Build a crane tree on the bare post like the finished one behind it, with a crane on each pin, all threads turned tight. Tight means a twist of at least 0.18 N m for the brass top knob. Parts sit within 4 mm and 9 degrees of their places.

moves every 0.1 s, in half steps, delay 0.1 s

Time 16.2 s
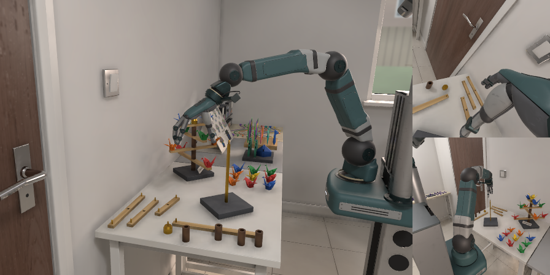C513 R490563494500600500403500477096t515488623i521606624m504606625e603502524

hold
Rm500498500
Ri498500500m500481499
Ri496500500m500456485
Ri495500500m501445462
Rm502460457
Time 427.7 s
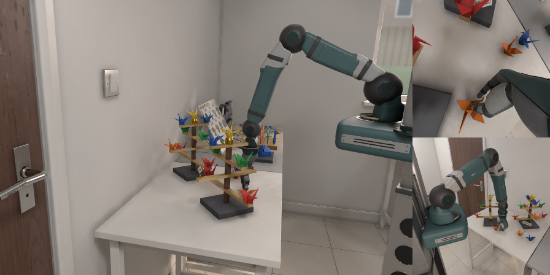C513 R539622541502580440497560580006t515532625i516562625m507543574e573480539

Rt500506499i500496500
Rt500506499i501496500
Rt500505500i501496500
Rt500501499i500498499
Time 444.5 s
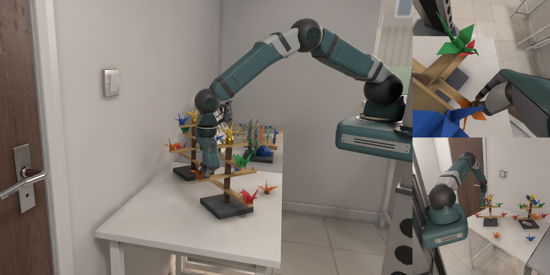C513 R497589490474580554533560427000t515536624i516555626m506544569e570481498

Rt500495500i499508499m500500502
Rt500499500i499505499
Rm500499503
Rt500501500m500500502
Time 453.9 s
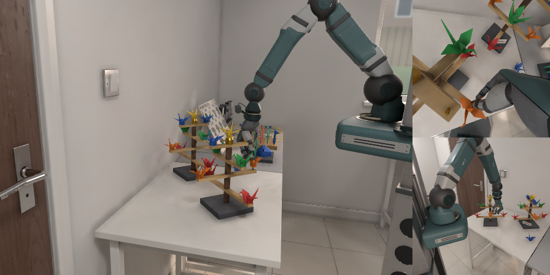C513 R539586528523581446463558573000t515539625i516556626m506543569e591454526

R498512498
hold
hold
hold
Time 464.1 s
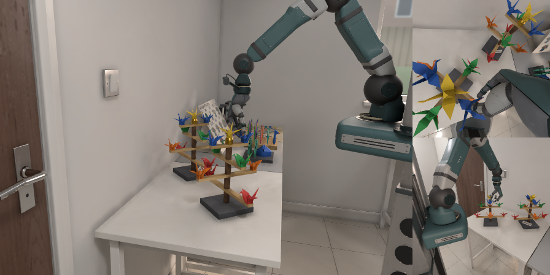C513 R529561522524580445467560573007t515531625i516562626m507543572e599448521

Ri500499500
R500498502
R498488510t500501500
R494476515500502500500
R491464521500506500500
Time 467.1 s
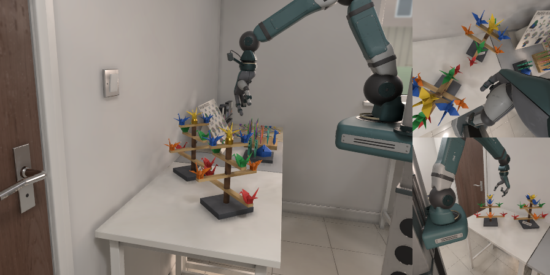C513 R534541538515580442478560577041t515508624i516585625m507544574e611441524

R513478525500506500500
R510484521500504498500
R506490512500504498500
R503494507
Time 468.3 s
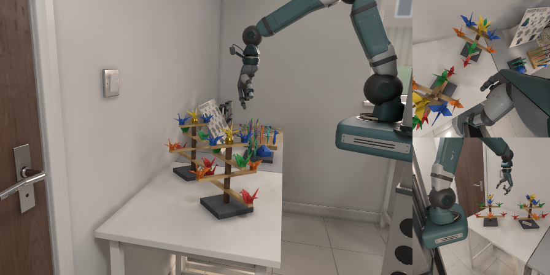C513 R536536543512580441482560578042t515508624i516585625m507544574e614440525

hold
hold
hold
hold
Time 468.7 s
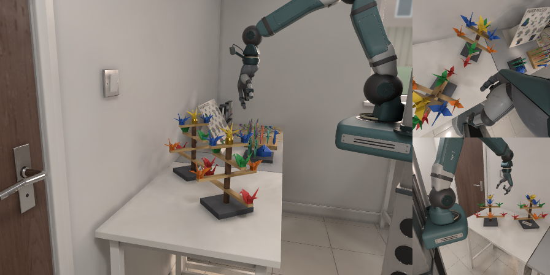C513 R536536543512580441482560578042t515508624i516585625m507544574e614440525

done
